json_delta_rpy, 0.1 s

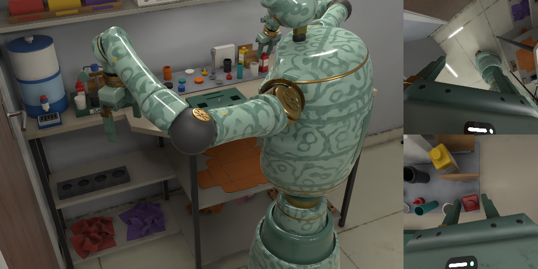R 347 -662 96, 25 -19 -95, -57 -82 1, 48. L 413 410 324, 0 0 -100, 0 -100 0, 110. Base. Camera -135 1150 889, 34 -76 -56, -92 -39 -3

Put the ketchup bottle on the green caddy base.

{"right": {"position": {"x": 0.2, "y": -0.3, "z": -8.5}}}
